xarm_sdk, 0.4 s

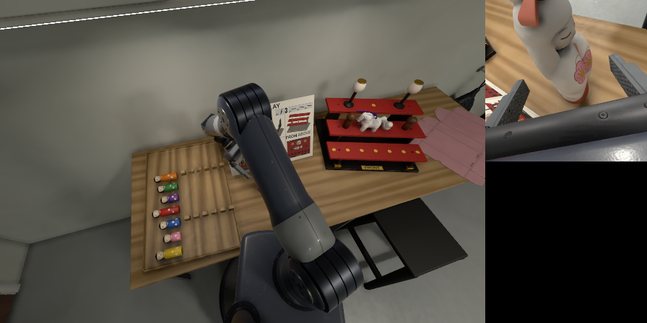R 424 156 164, -38 -76 -53, -90 44 0, 104. Base. Head 6 57. Camera 11 162 825, 54 6 -84, 10 -99 0
arm.set_servo_cartesian([423.7, 156.0, 164.5, 179.8, -58.0, -116.1])
arm.set_gripper_position(802)
base.move(0.0, 0.0, 0.0)
head.move(6.0, 57.0)

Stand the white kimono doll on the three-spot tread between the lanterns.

arm.set_servo_cartesian([407.5, 122.5, 142.8, 179.8, -58.1, -115.5])
